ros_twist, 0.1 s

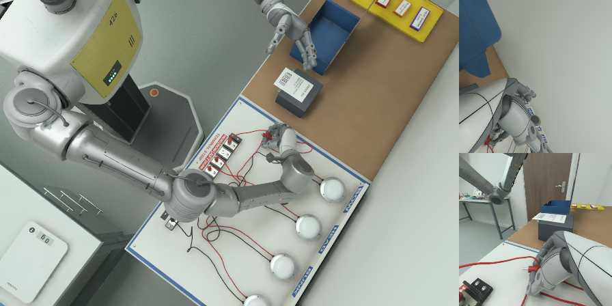R 577 61 14, -59 4 -81, 3 100 2, 3, tips 17 33 122, 20 59 122, 7 47 71, -11 45 62. L 548 189 328, 30 -95 9, -90 -25 35, 104, tips 9 10 133, 25 -112 135, 6 -113 135, -11 -113 131. Base. Camera 568 -260 1093, -7 19 -98, 90 43 2

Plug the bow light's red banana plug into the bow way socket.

right_twist: {linear: {x: -0.021, y: -0.021, z: 0.093}, angular: {x: 0.27, y: -0.34, z: 0.27}}
right_gripper: {position: 0.000}
right_thumb: {thumb_x: 0.000, thumb_y: 0.000, thumb_z: 0.000}
right_index: {index_x: 0.000, index_y: 0.000, index_z: 0.000}
right_middle: {middle_x: 0.000, middle_y: 0.000, middle_z: 0.000}
right_ring: {ring_x: -0.005, ring_y: 0.005, ring_z: -0.009}
left_twist: {linear: {x: -0.005, y: -0.002, z: 0.002}, angular: {x: 0.00, y: 0.00, z: 0.00}}
left_gripper: {position: 0.104}
left_thumb: {thumb_x: 0.000, thumb_y: 0.000, thumb_z: 0.000}
left_index: {index_x: 0.000, index_y: 0.000, index_z: 0.000}
left_middle: {middle_x: 0.000, middle_y: 0.000, middle_z: 0.000}
left_ring: {ring_x: 0.000, ring_y: 0.000, ring_z: 0.000}
cmd_vel: {linear: {x: 0.000, y: 0.000}, angular: {z: 0.00}}
